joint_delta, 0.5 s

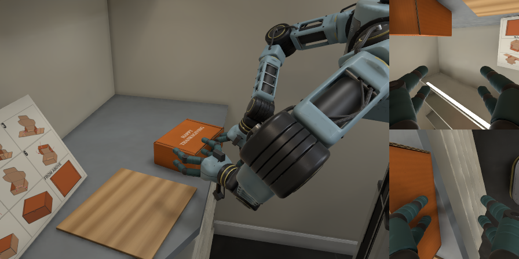R joints 73 23 -121 106 -146 69 114, 416 -74 887, 43 -6 -90, -89 11 -44, 81, tips 19 -48 131, 19 49 131, -19 49 131, -19 -48 131. L joints 58 60 -121 111 -80 -60 51, 457 154 1015, 87 -49 -2, 49 87 -1, 81, tips 19 48 131, 19 -49 131, -19 -49 131, -19 49 131. Torso joints 850. Base. Camera 176 860 1463, 32 -83 -45, -93 -38 3

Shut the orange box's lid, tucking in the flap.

R518527503506508478463501t500499499i500500500m500501500r500498499 L500500500500499499500501t500500500i500500500m500500500r500500500 B500500500
